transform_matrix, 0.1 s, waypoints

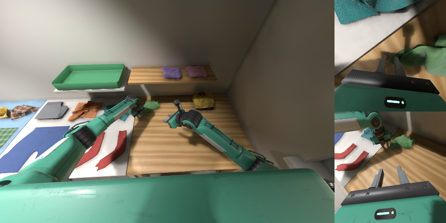R 522 -23 230, 52 54 -66, 71 -70 -1, 40. L 697 198 20, 7 -6 -100, 71 -70 9, 24. Base. Head -3 52. Camera 131 -4 794, 62 -3 -79, -5 -100 0
right matrix: 0.470 0.712 0.521 0.522 0.469 -0.702 0.536 -0.023 0.748 -0.007 -0.664 0.230; gripper: 0.040
left matrix: 0.706 0.706 0.067 0.697 0.709 -0.703 -0.059 0.198 0.006 0.089 -0.996 0.020; gripper: 0.024
base: 0.000 0.000 0.000
head: -0.051 0.900

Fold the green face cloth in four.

left matrix: 0.705 0.706 0.069 0.697 0.709 -0.702 -0.067 0.197 0.001 0.096 -0.995 0.017
head: -0.054 0.900
